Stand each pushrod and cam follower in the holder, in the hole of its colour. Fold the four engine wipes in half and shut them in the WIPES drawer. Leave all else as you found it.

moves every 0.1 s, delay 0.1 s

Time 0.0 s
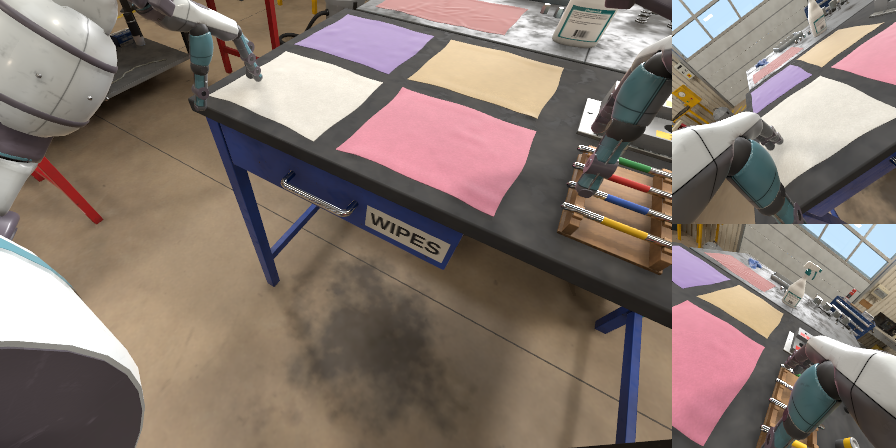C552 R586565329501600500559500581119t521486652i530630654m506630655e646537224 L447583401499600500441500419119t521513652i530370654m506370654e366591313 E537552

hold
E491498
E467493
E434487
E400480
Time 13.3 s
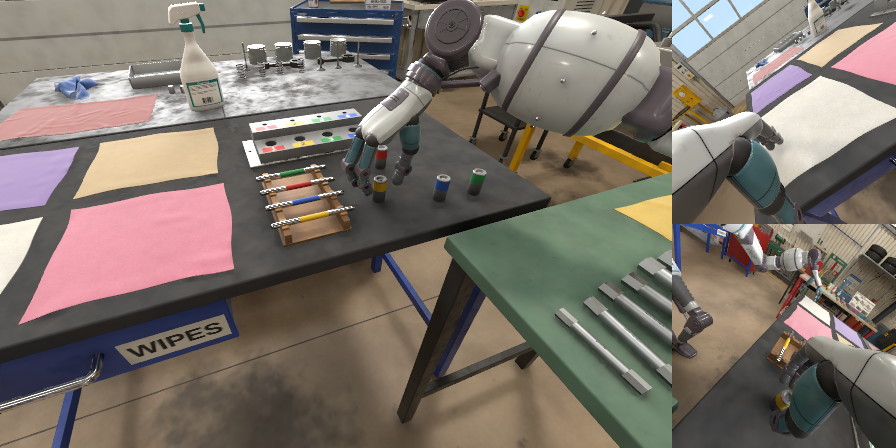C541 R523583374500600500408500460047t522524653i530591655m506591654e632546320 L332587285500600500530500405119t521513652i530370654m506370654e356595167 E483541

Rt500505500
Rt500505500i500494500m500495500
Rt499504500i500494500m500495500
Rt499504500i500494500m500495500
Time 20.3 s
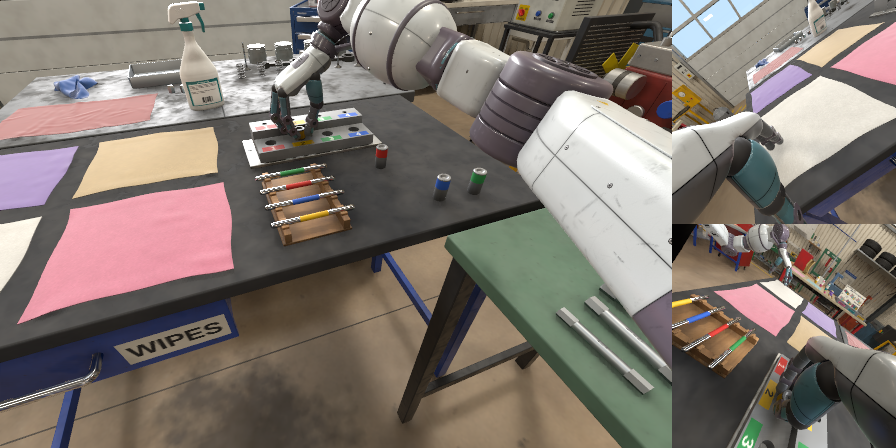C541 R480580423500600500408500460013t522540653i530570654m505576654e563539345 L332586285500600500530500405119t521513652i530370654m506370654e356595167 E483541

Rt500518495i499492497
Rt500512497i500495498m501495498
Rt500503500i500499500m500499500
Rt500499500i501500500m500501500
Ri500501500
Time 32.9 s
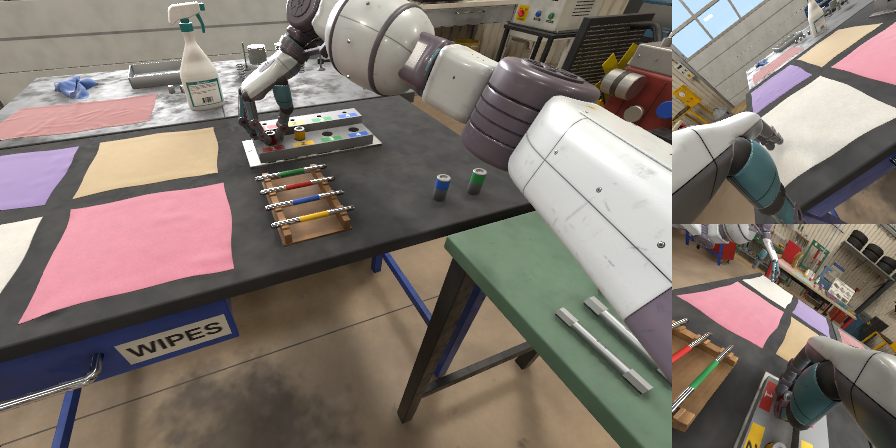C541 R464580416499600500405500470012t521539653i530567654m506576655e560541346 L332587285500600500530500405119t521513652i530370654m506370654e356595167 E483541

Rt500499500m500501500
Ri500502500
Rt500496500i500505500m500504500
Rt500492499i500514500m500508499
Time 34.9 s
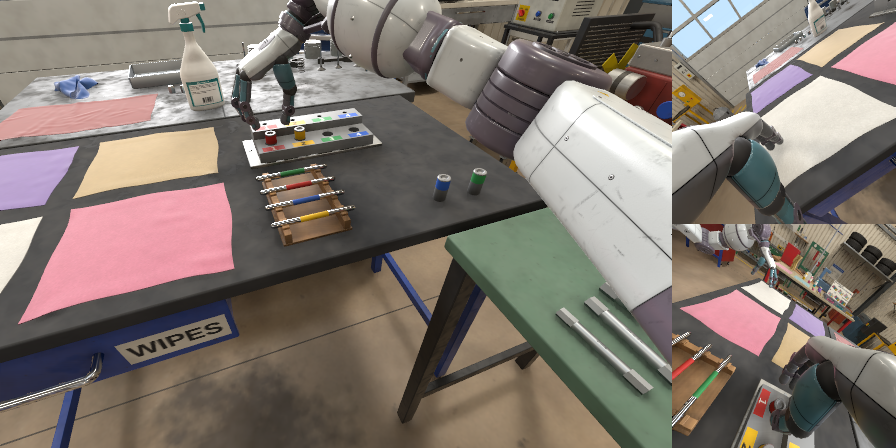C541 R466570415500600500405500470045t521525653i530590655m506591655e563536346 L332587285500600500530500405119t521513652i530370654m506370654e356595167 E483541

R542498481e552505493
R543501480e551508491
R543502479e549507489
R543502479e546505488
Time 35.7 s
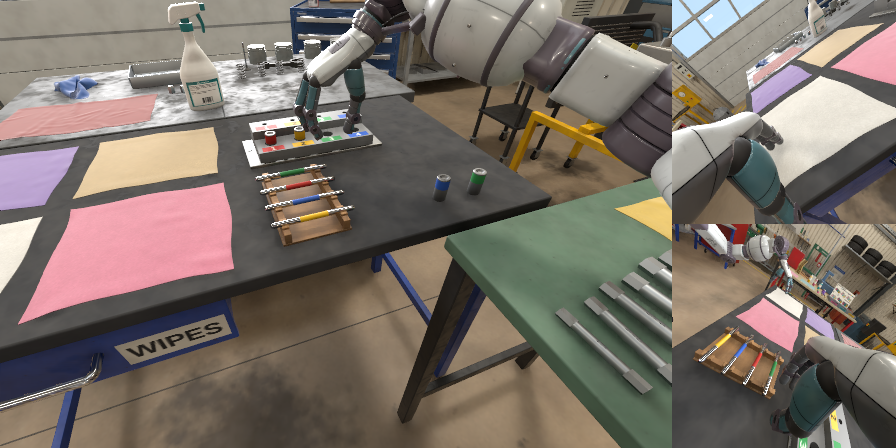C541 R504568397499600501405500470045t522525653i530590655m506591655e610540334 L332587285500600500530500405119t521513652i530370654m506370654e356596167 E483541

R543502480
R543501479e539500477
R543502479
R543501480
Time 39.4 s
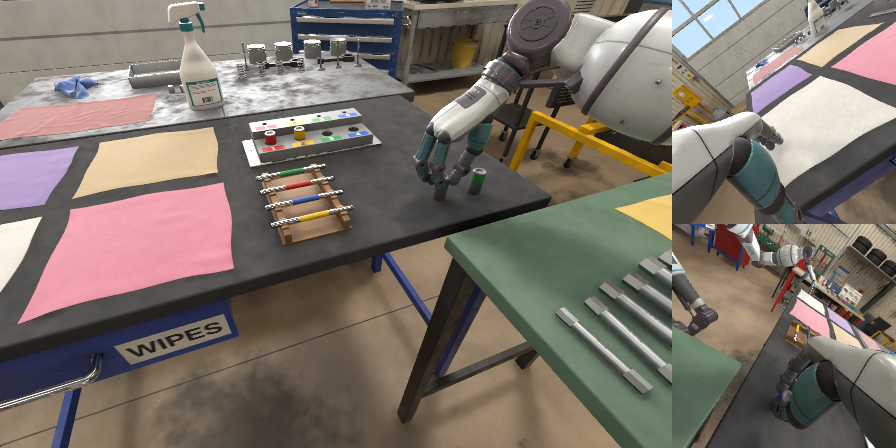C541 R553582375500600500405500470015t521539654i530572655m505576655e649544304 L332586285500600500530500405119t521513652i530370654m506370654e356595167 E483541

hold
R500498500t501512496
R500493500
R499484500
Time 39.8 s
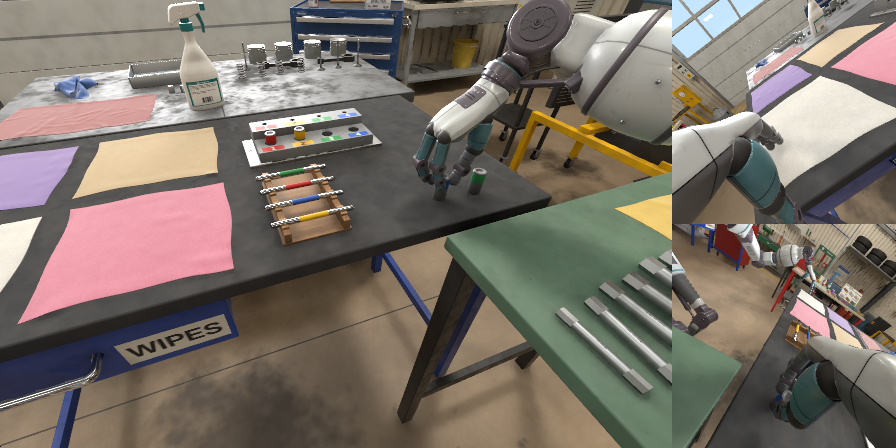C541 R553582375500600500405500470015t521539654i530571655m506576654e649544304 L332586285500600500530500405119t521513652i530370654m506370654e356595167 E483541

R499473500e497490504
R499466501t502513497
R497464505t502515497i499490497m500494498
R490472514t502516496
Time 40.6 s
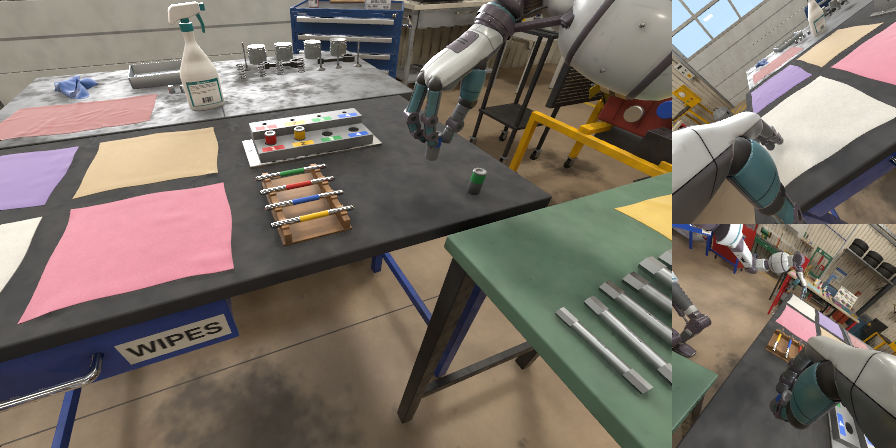C541 R546564385500600499405500470014t522539653i530571655m505576655e639539315 L332586285499600500530500405119t521513652i530370654m506370654e355595167 E483541

R475499537e463496528
R475500537
R475500538
R475500538
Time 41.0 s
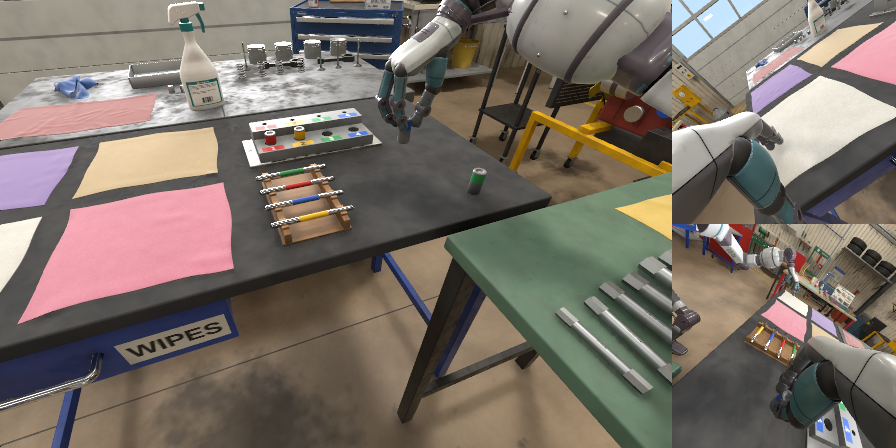C541 R535564401500600499405499470014t522539653i530571655m505576655e622538328 L332586285500600500530500405119t521513652i530370654m506370654e355595167 E483541

R475500538e456492521
R475499538e452490521
R475499538e448489520
R475501537e445489517
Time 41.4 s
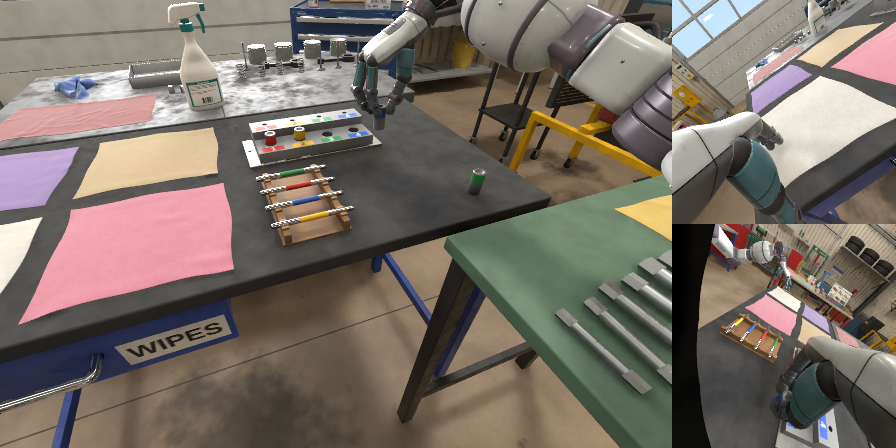C541 R524564418500600499405499470014t522539653i530571655m505576655e602536338 L332587285499600499530500405119t521513652i530370654m506370654e356595167 E483541

R477500536e441486515
R482503528
R488510518
R494514510
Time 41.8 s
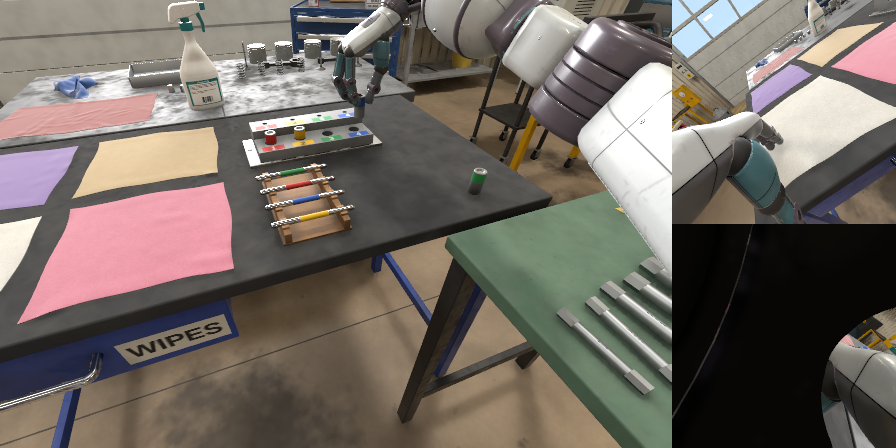C541 R514564432499600499405499470014t522539653i530571655m505576655e577531344 L332586285500600499530500405119t521513652i530370654m506370654e356595167 E483541

R498516505
R500513502
R501509501
R501505500
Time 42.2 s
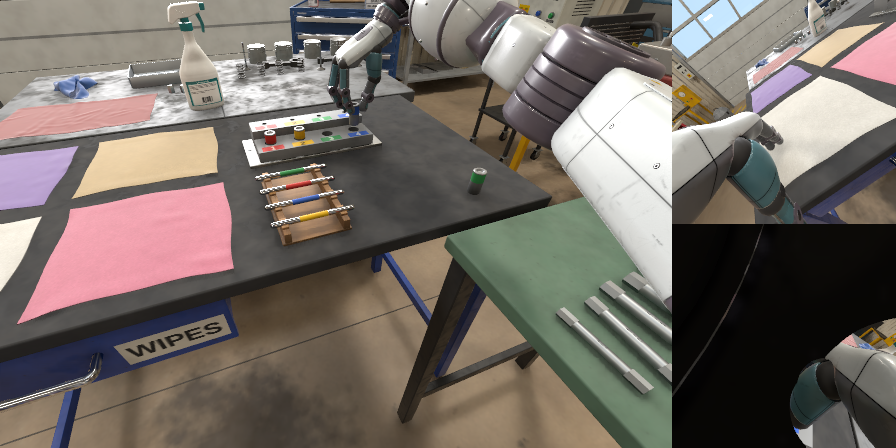C541 R512571435500600500405500470014t522539653i530571655m505576655e572533345 L332586285500600500530500405119t521513652i530370654m506370654e355595167 E483541

hold
hold
hold
R499500500
R499502501
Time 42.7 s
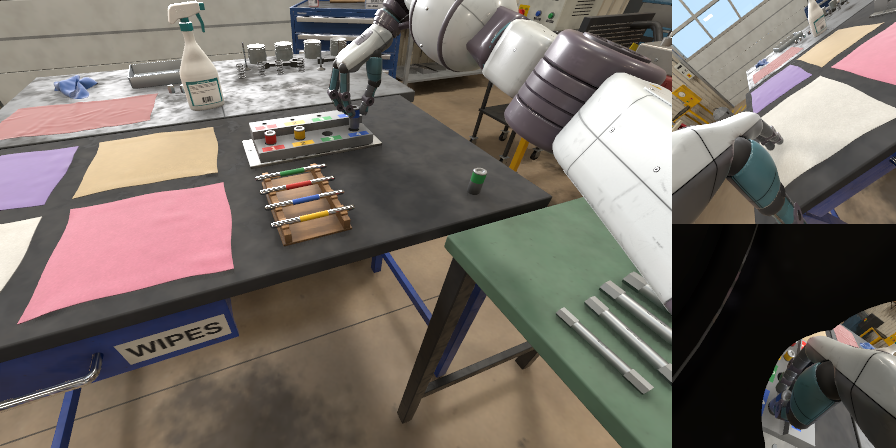C541 R513572435500600500405500470014t522539653i530571655m505576655e573534345 L332586285500600500530500405119t521513652i530370654m506370654e356595167 E483541

R499504501
R500505500
R501505500
R501504500
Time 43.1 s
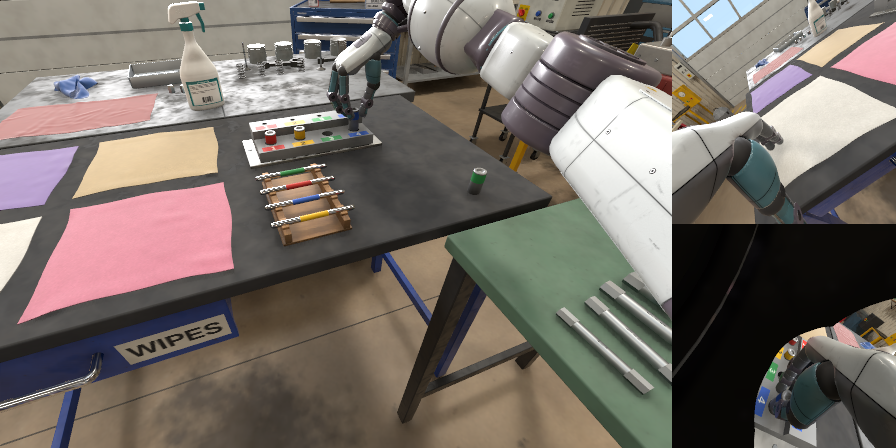C541 R512574435500600500405500470014t522539653i530571655m505576655e572535345 L332586285500600500530500405119t521513652i530370654m506370654e356595167 E483541

R500504500
R499504500
R499505500
R500505500
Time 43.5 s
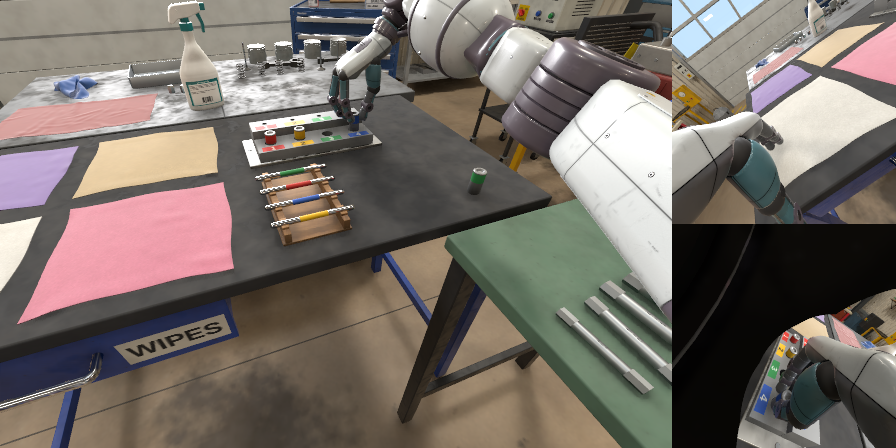C541 R512576435500600500405500470014t522539653i530571655m505576655e573536345 L332586285500600500530500405119t521513652i530370654m506370654e356595167 E483541

R501505500
R500504500
R499504499
R499504499
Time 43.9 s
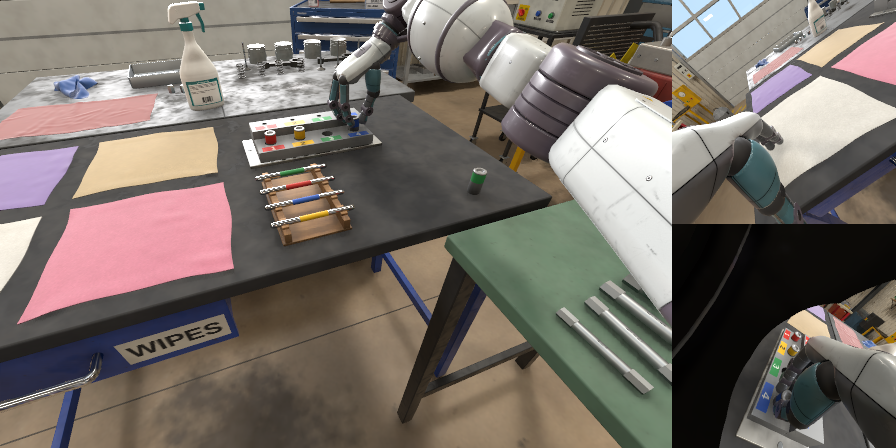C541 R512578435500600500405500470014t522539653i530571655m505576655e573537345 L332586285500600500530500405119t521513652i530370654m506370654e356595167 E483541

R500504500
R500504500
R500504500
R500500500
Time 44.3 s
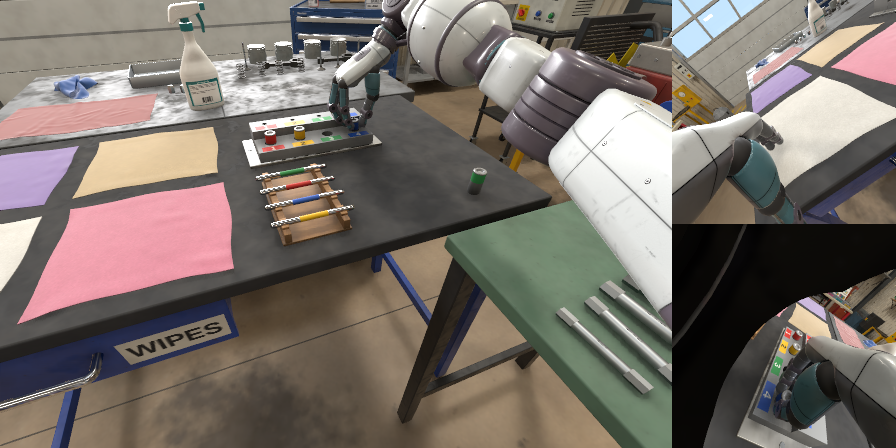C541 R512580435500600500405500470014t522539653i530571655m505576655e573538345 L332586285500600500530500405119t521513652i530370654m506370654e356595167 E483541

hold
hold
hold
hold
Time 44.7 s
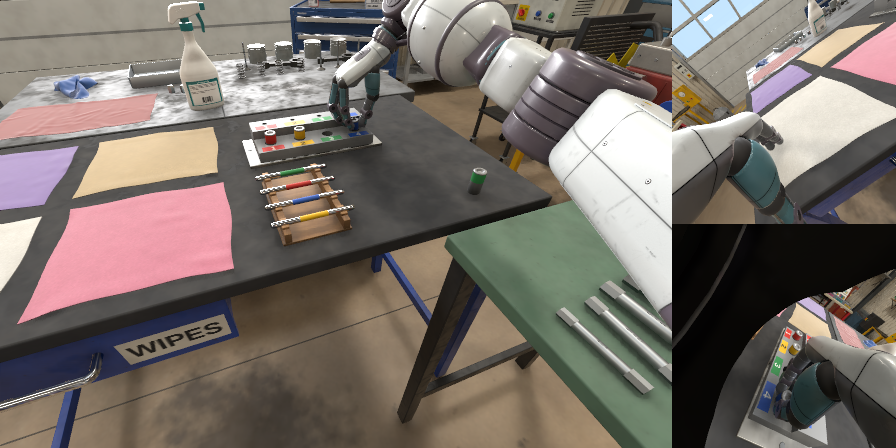C541 R512580435500600500405500470014t522539653i530571655m505576655e574538345 L332586285500600500530500405119t521513652i530370654m506370654e356595167 E483541

hold
Rt502514496m501494497
Rt501507499i500496499m500497499
Rt499500500i500501500m500500501
Rt500499500m500501500
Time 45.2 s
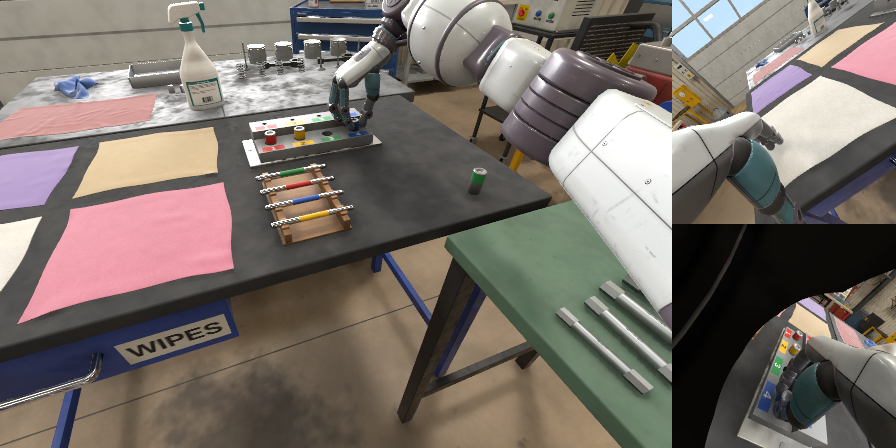C541 R512580435500600500405500470015t522538654i530571655m506576655e574538345 L332586285500600500530500405119t521513652i530370654m506370654e356595167 E483541

Ri500501500m500501500
Rt500500499i500501500m500501500
Rt500499500i500502500m500502500
Rt500495499i500506499m500506499
Rt500491500i500513499m500508499
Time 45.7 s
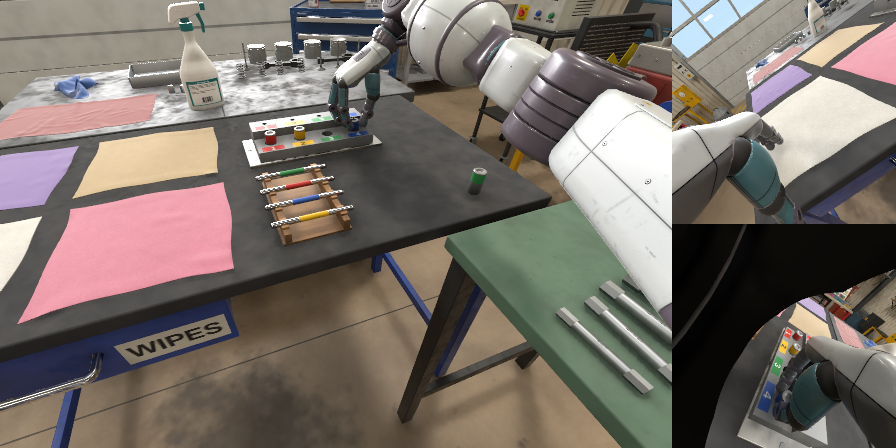C541 R512580435500600500405500470019t522537653i530573655m505578655e574538345 L332586285500600500530500405119t521513652i530370654m506370654e356595167 E483541

Rt500490500i500514500m500510500
Rt500491500i500512500m500509500
Rt500496500
Rm500502500
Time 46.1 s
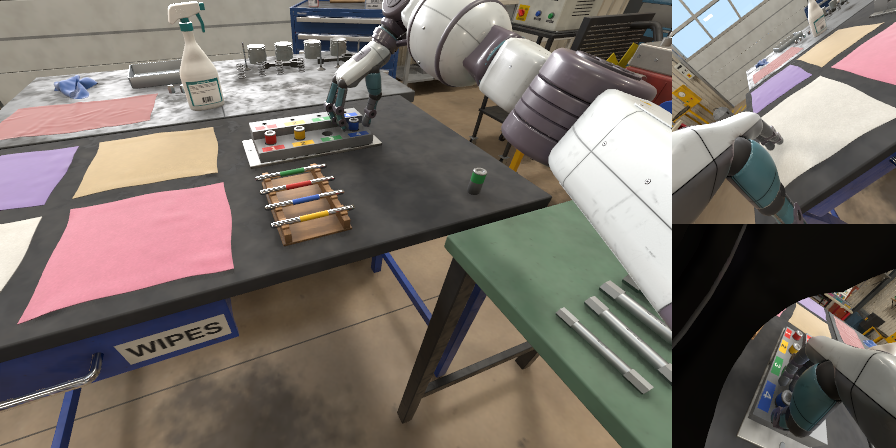C541 R512580435500600500405500470041t521527653i530587655m505588655e574538345 L332586285500600500530500405119t521513652i530370654m506370654e356595167 E483541

hold
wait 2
R500496500
R500489500
R500479500
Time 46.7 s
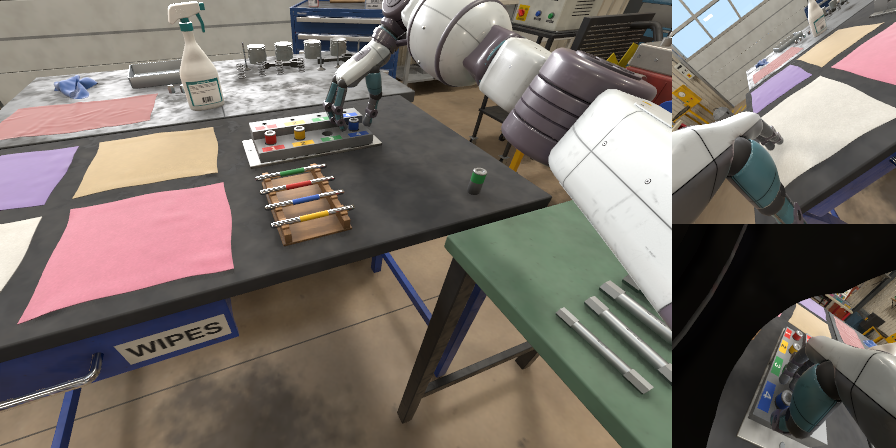C541 R512580435500600500405500470045t521525653i530590655m505590655e573538345 L332586285500600500530500405119t521513652i530370654m506370654e356595167 E483541

R502473498
R510476490
R520484483
R528493476e553505490
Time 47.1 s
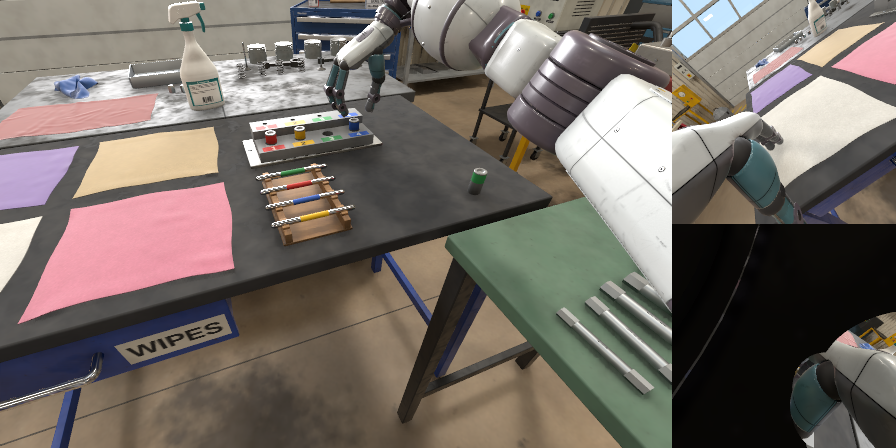C541 R515569433501600500405501470045t521525653i530590655m505590655e582535343 L332587285500600500530500405119t521513652i530370654m506370654e356595167 E483541

R532499472
R533501469
R532502469
R532502469e548507479
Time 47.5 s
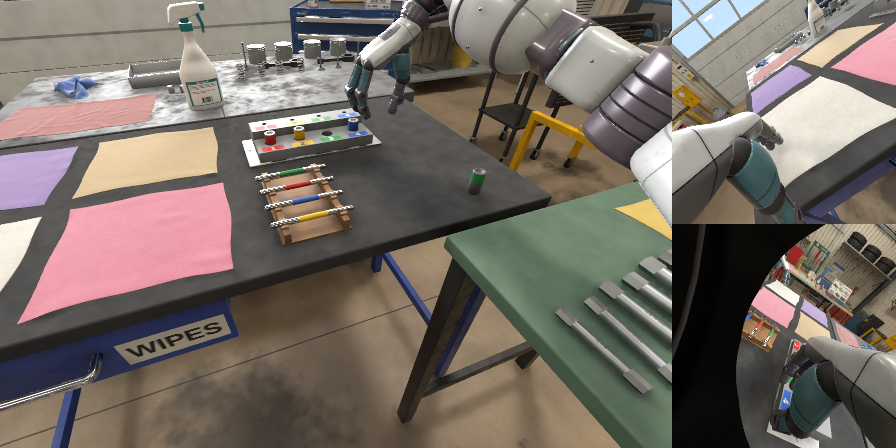C541 R527568422501600501405501470045t521525653i530590655m505590655e600538338 L332586285500600500530500405119t521513652i530370654m506370654e356595167 E483541

R533502469e545505478
R533501469e542505477
R533502470e540505475
R532502470e538504474
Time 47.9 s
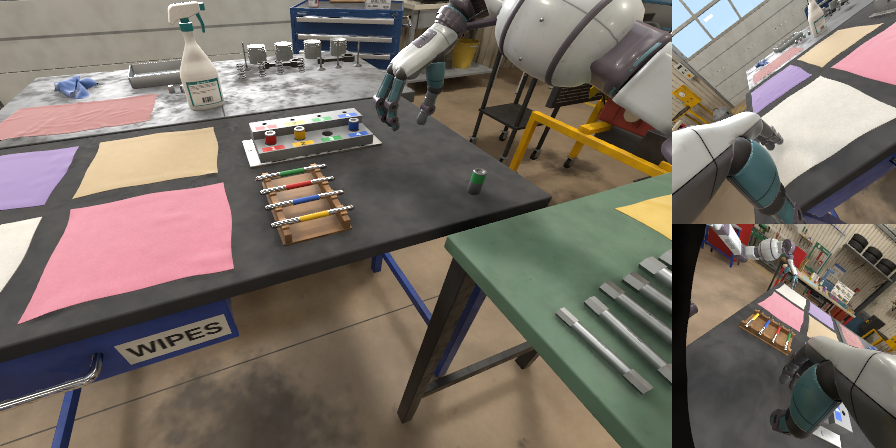C541 R541568409501600501405501470045t521525653i530590655m505590655e620541329 L332586285500600500530500405119t521513652i530370654m506370654e356595167 E483541

R532502469e535503475
R533502469e535503472
R533501469e533500472
R533502470
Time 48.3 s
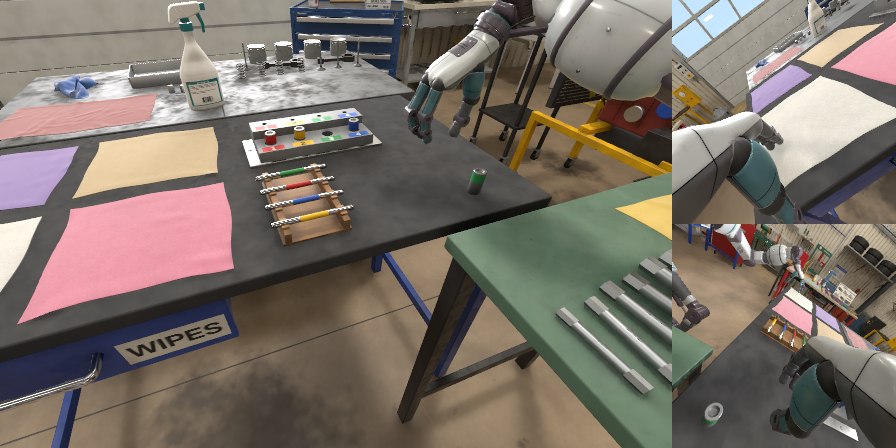C541 R555569396500600501405501470045t521525653i530590655m505590655e637542317 L332586285500600500530500405119t521513652i530370654m506370654e356595167 E483541

R532502470
R527506474
R521511480
R512518488
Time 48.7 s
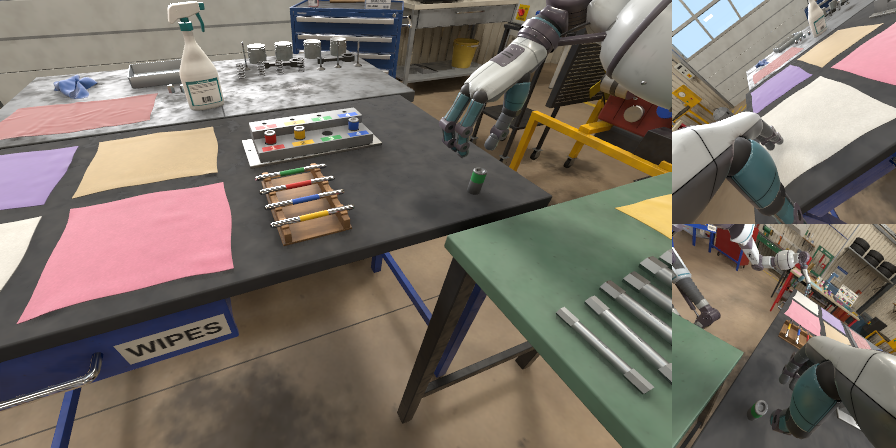C541 R568570383500600501405500470045t521525653i530590655m505590655e650542304 L332586285500600500530500405119t521513652i530370654m506370654e355595168 E483541

R505522496
R501522500
R500518500
R500512500
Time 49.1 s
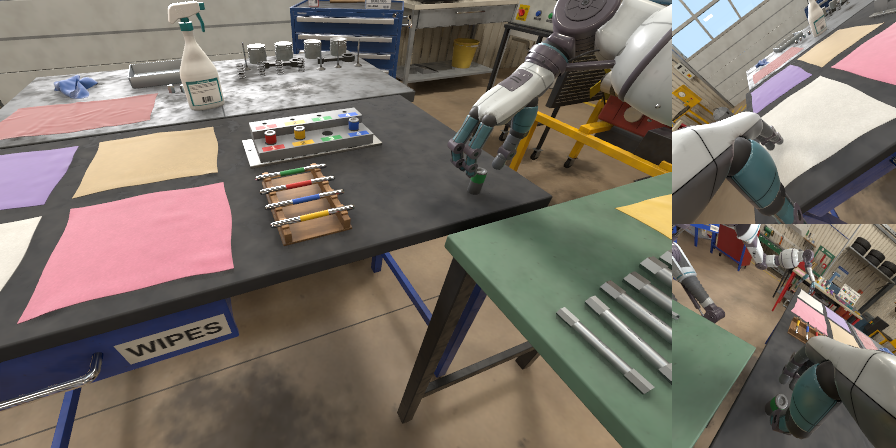C541 R571578380500600500405500470045t521525653i530590655m505590655e653544300 L332586285500600500530500405119t521513652i530370654m506370654e356595167 E483541

R501507500
hold
hold
hold
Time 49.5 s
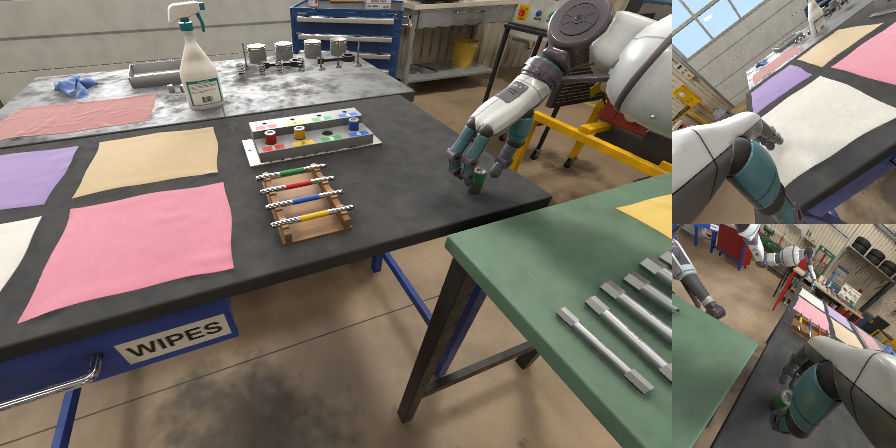C541 R572582380500600500405500470045t521525653i530590655m505590655e653545299 L332586285500600500530500405119t521513652i530370654m506370654e355595167 E483541

Rt500504500i500497500m500496500
Rt500506500i500495500m500495500
Rm500495500
Rt500505500i500495500m500495500
Rt500504500i500495500m500495500
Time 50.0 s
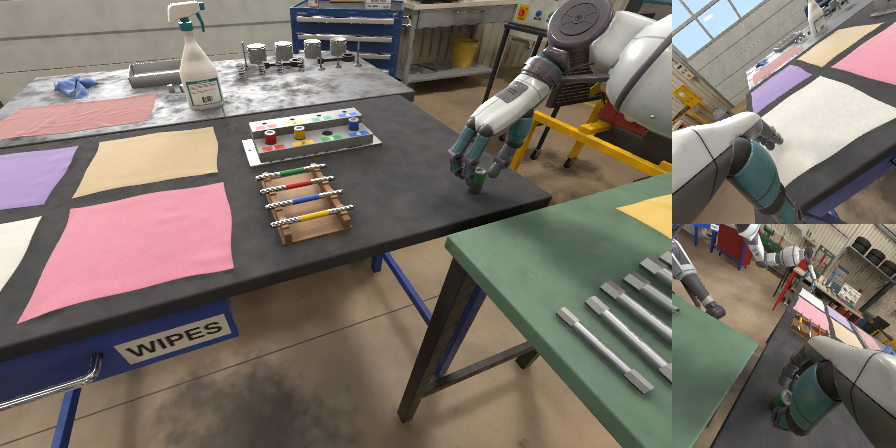C541 R572582380500600500405500470036t521530653i530586655m505586655e653545299 L332586285500600500530500405119t521513652i530370654m506370654e355595167 E483541

Rt500504500i500495500m500495500
Rt500504500i500495500m500495500
Rt500504500i500495500m500495500
Rt500504500i500495500m500495500
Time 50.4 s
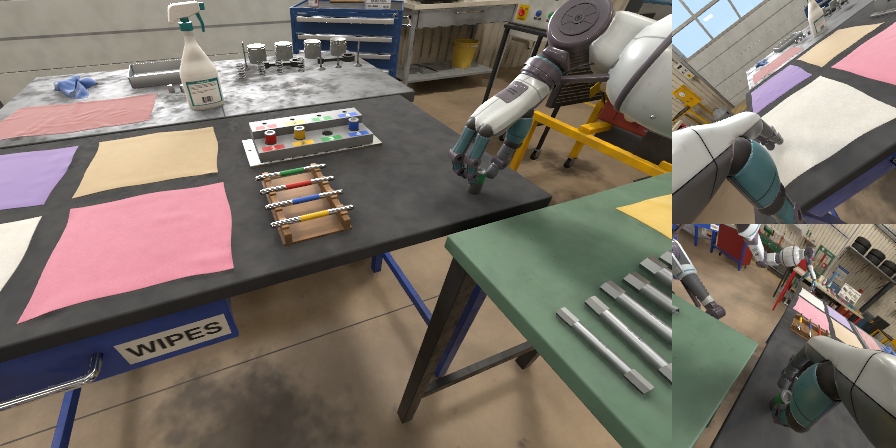C541 R572582380500600500405500470025t522535653i530580655m505580655e653545299 L332586285500600500530500405119t521513652i530370654m506370654e355595167 E483541

Rt500505500i500495500m500495500
Rt500499500i500495500m500495500
Ri500495500m500499500
Rt500505499i500498499m501498499
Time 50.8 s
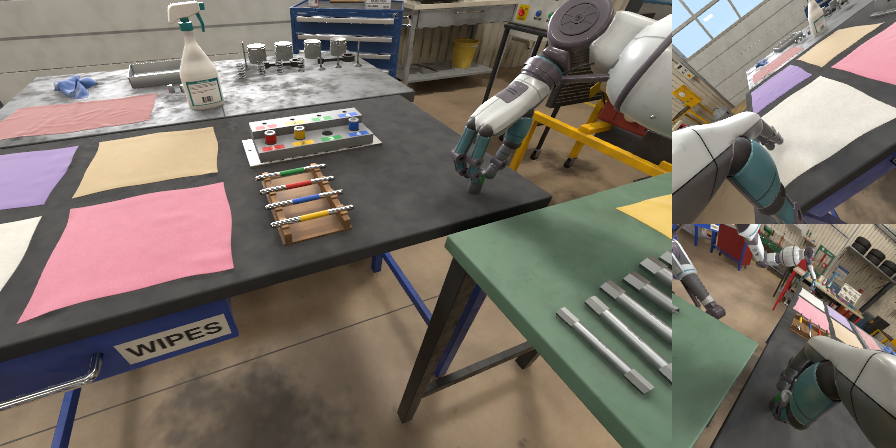C541 R572582380500600500405500470018t522537654i530575655m505575655e653545299 L332586285500600500530500405119t521513652i530370654m506370654e355595167 E483541

Rt500513497i499497498m501498498
R500501500t501517496i499495497m500496498
Rt501512497i499495498m500496498
hold
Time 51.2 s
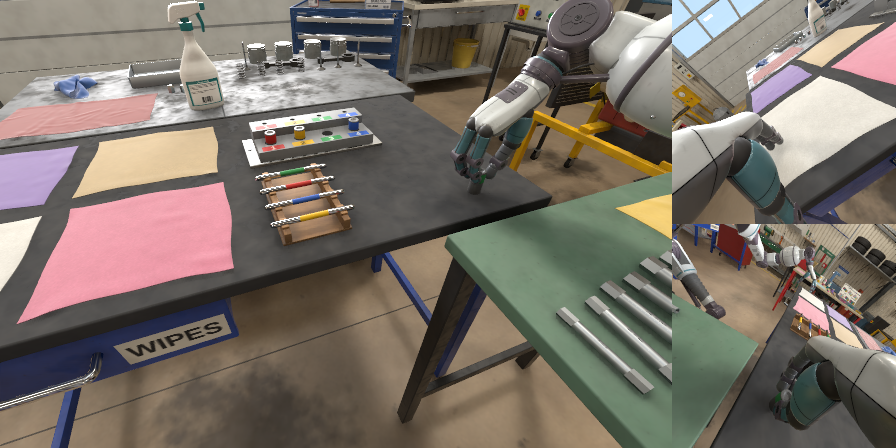C541 R572582380500600500405500470016t522539653i530574654m506575655e653545299 L332586285500600500530500405119t521513652i530370654m506370654e355595167 E483541

hold
R500495500e500496500
R500489500e500495500
R500479500i500493498e499492502
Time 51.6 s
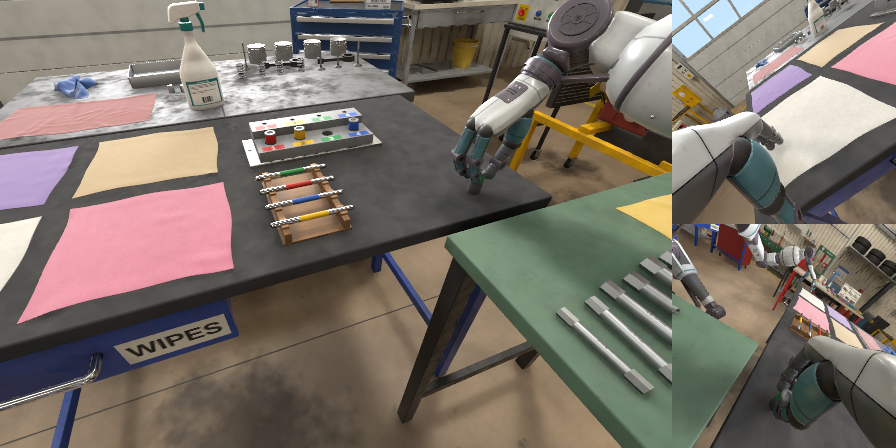C541 R572582380500600500405500470016t522539653i529574654m506575655e653544299 L332586285500600500530500405119t521513652i530370654m506370654e356595167 E483541

R499470500e497494504
R496464502t501512497m500495498e494493508
R492467505t501514496i500492498
R481478512m501494498
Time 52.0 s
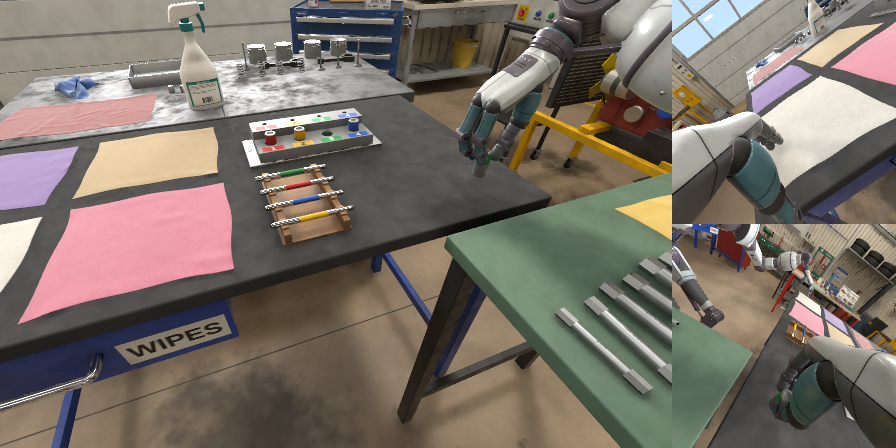C541 R571570381500600500405500470016t522539653i530574654m505575655e652542301 L332586285500600500530500405119t521513652i530370654m506370654e355595167 E483541

R470491520m501494498
R464498524
R463500525
R463499524e470497527
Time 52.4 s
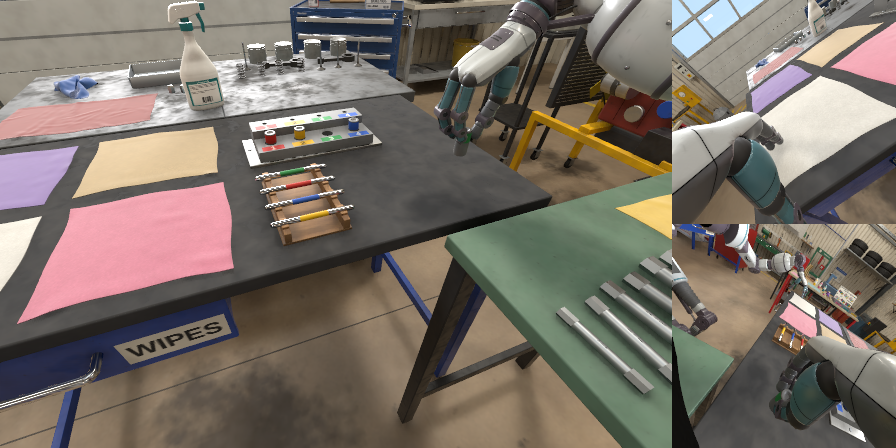C541 R558564389500600499405500470015t522539653i530574655m506576655e639541315 L332586285500600499530500405119t521513652i530370654m506370654e355595167 E483541

R463499523e469495526
R463499524e468497524
R463500524e466498524
R463500524e465498523
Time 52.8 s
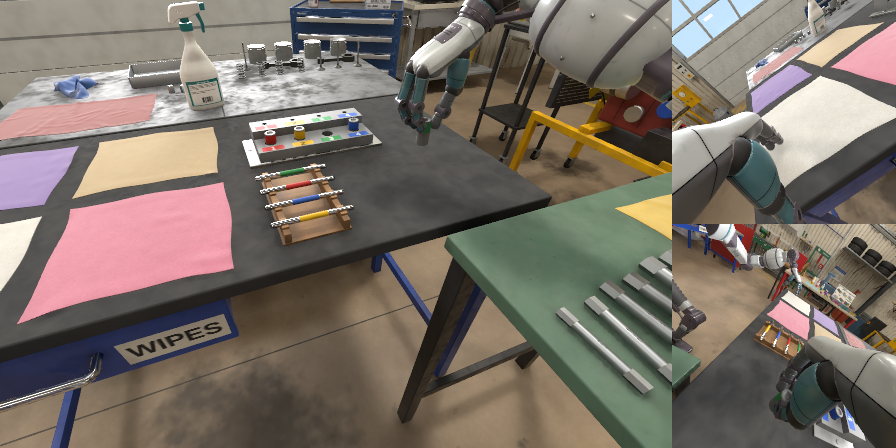C541 R541564400500600499405500470015t522539653i530574655m506576655e624540326 L332587285499600500530500405119t521513652i530370654m506370654e356595167 E483541

R464500524e464497522
R464499524e463496520
R463498524e461494519
R463499524e458493519
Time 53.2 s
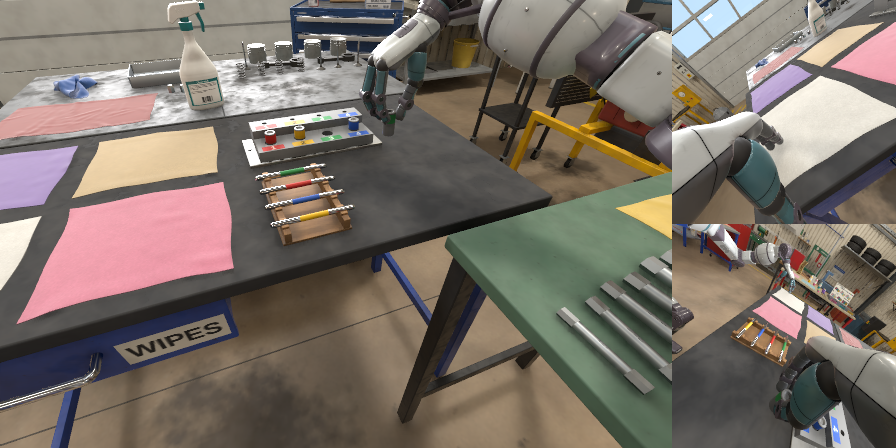C541 R527564409500600499405500470015t522539653i530574655m506576655e612539333 L332586285500600499530500405119t521513652i530370654m506370654e355595167 E483541

R463500525
R463499525
R463499524
R465499522501500500500
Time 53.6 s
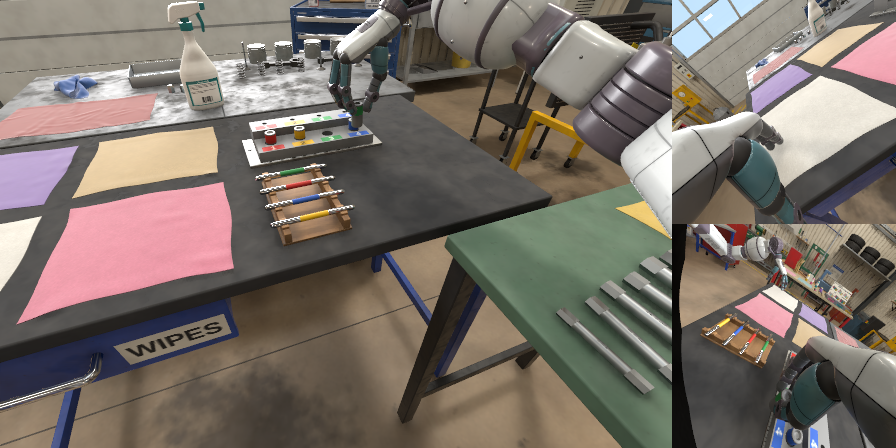C541 R511564420500600499405500470015t522539653i530574655m506576655e591536341 L332586285499600499530500405119t521513652i530370654m506370654e355595167 E483541

R469501520
R478506515
R487512510
R495515505e494504501
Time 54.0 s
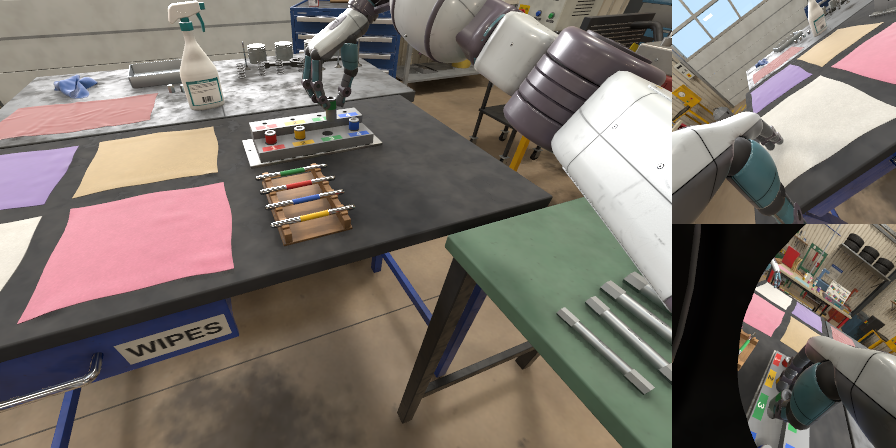C541 R498565428500600499405500470015t522539653i530574655m506576655e571534345 L332586285500600499530500405119t521513652i530370654m506370654e356595167 E483541

R499514502e502503500
R501510500
R500507500
hold
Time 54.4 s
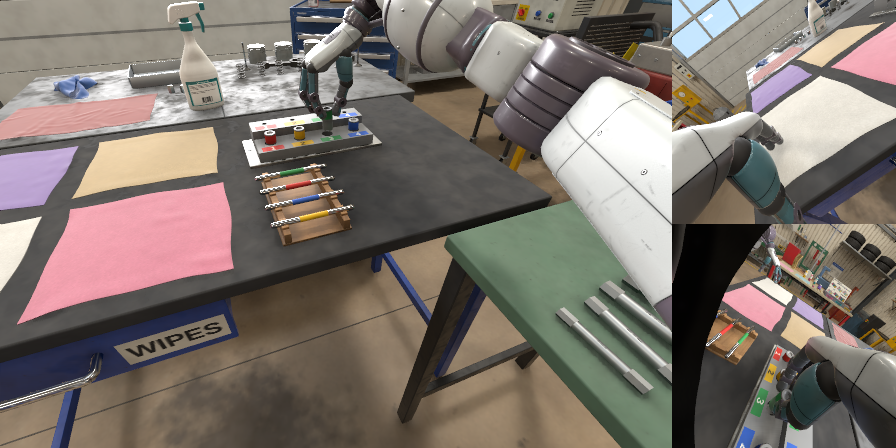C541 R496571429500600500405500470015t522539653i530574655m506576655e570535345 L332586285500600500530500405119t521513652i530370654m506370654e356595167 E483541

hold
hold
hold
R500501500
R500503500
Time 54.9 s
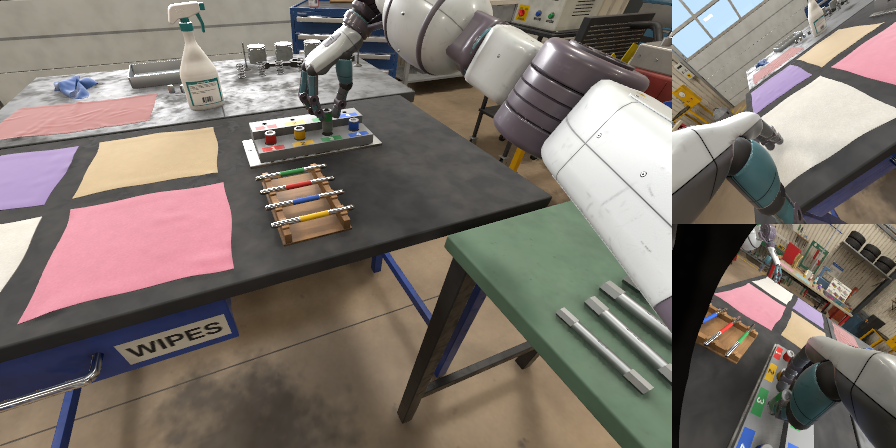C541 R496572429500600500405500470015t522539653i530574655m506576655e570536345 L332586285500600500530500405119t521513652i530370654m506370654e356595167 E483541

R500504500
R500504500
R500505500
R500505500
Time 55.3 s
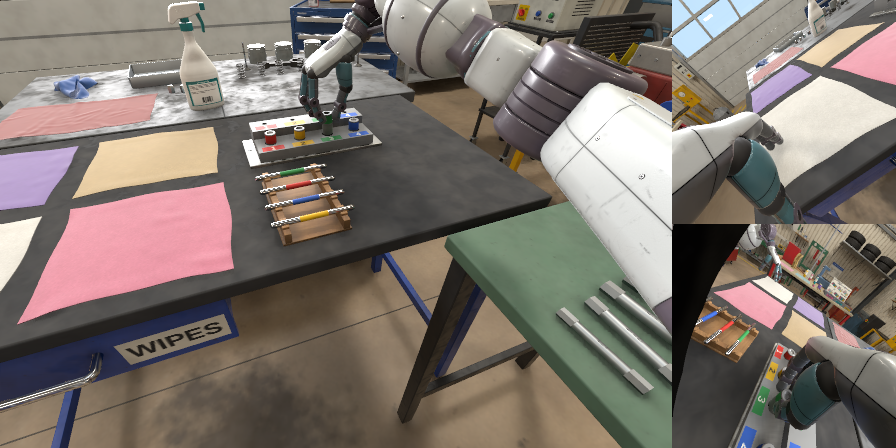C541 R496574429500600500405500470015t522539653i530574655m506576655e570537345 L332586285500600500530500405119t521513652i530370654m506370654e356595167 E483541

R500504500
R500504500
R500504500
R500504500
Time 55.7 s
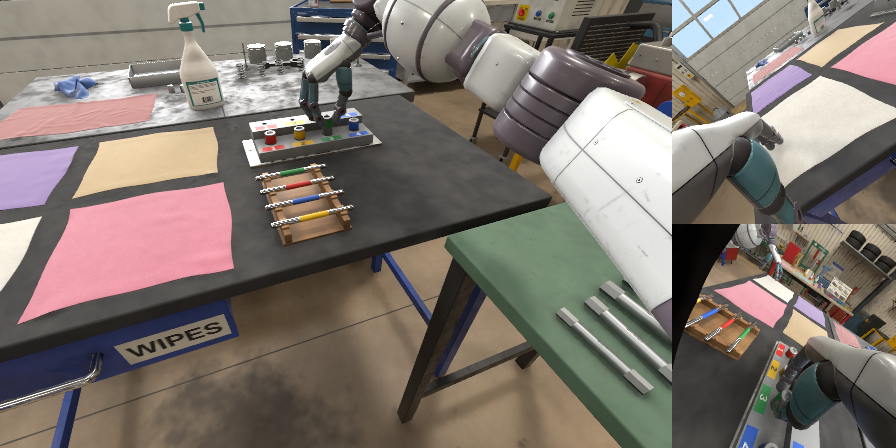C541 R496576429500600500405500470015t522539653i530574655m506576655e571539345 L332586285500600500530500405119t521513652i530370654m506370654e356595167 E483541

R500504500
R500505500
R500505500
R500505499
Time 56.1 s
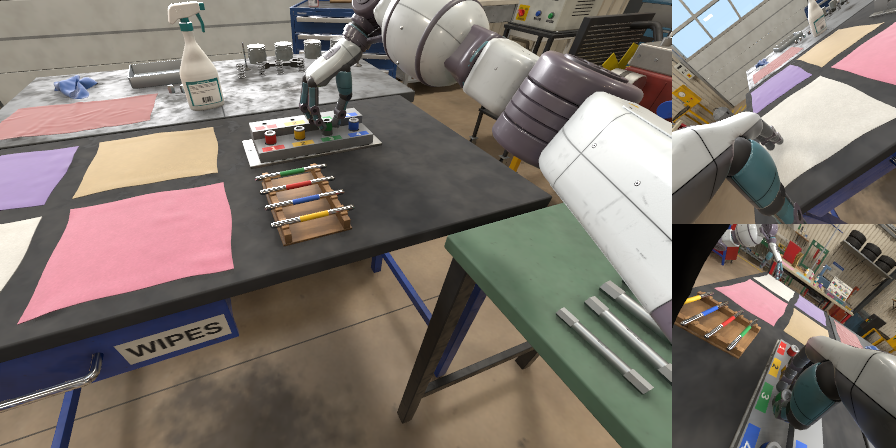C541 R496579429500600500405500470015t522539653i530574655m506576655e571540345 L332586285500600500530500405119t521513652i530370654m506370654e356595167 E483541

R500505499
R501505500
R501503500
hold
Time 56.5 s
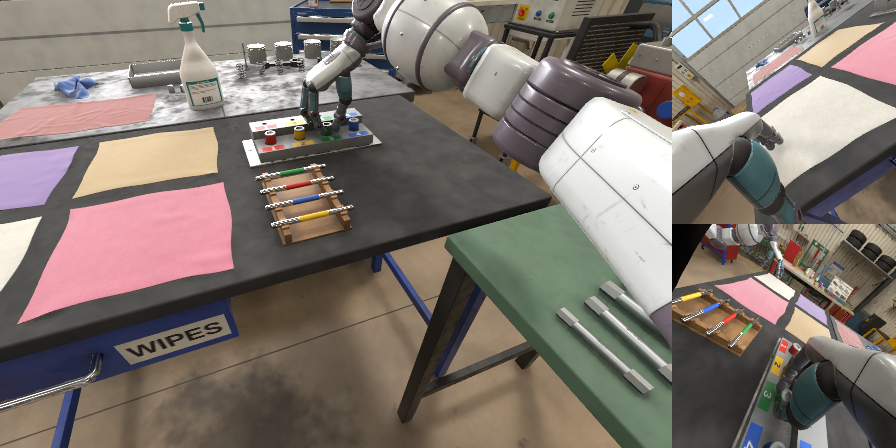C541 R496580429500600500405500470015t522539653i530573654m506575655e571541345 L332586285500600500530500405119t521513652i530370654m506370654e356595167 E483541

hold
R500500500
hold
hold
hold
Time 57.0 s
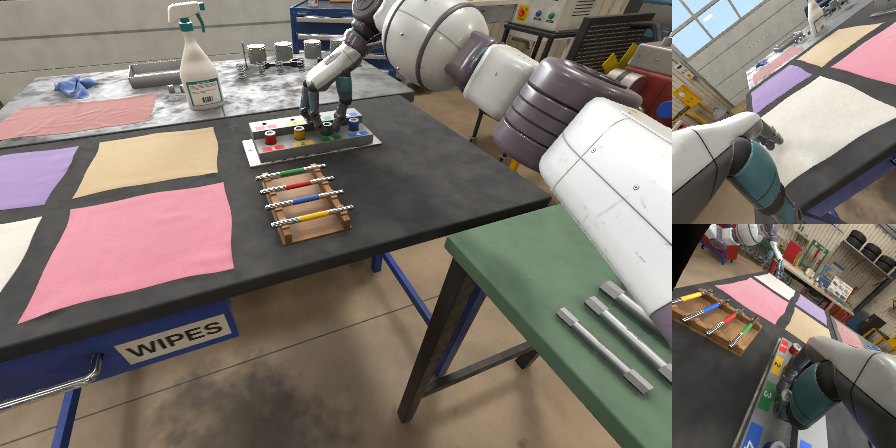C541 R496580429500600500405500470015t522539653i530573654m506575655e571541345 L332586285500600500530500405119t521513652i530370654m506370654e356595167 E483541

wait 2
Rt501507499i500496499m500497499
Rt499500500i500499500m500499500
Rt500499500i500501500m500501500
hold
Rt500500499i500502500m500502500
R500501501t500499500i500502500
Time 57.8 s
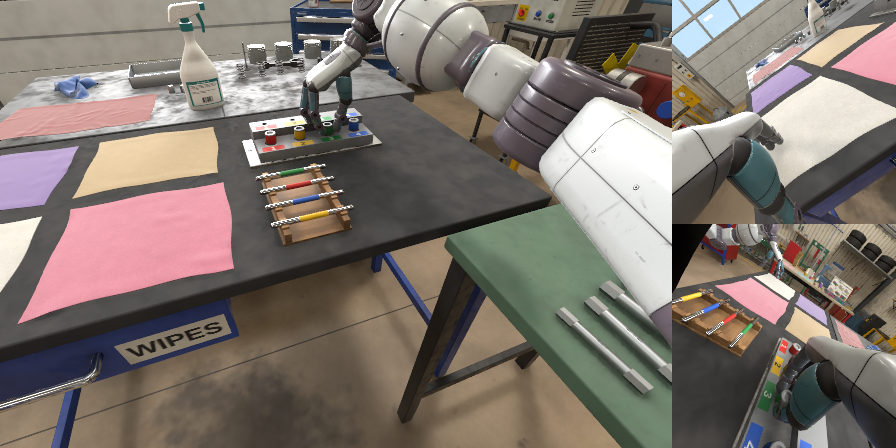C541 R496580429500600500405500470019t522537653i531575655m505577655e571541345 L332586285500600500530500405119t521513652i530370654m506370654e356595167 E483541

Rt500495500i500506500m500506500
R500500500t500494500i499509500m500506500
Rt500496500
Rt500499500i499503500m500501500
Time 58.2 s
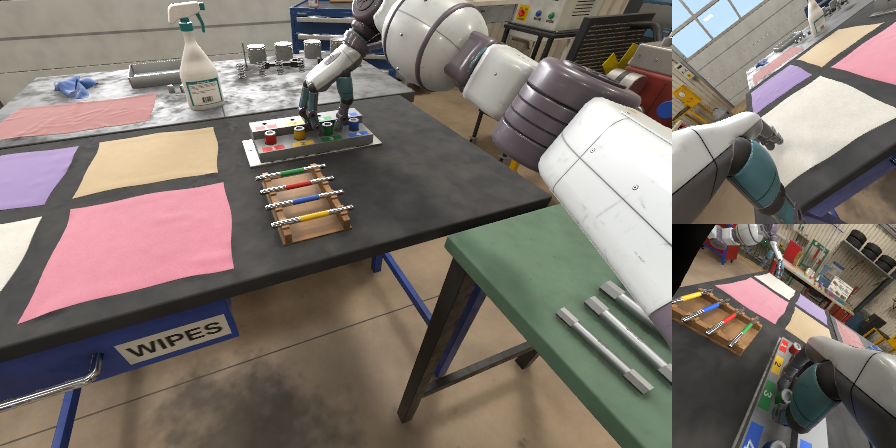C541 R496580429500600500405500470029t522533653i530582655m505582655e571541345 L332586285500600500530500405119t521513652i530370654m506370654e356595167 E483541

Rt500501500
Ri500499500
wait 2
R500494500
R500487500
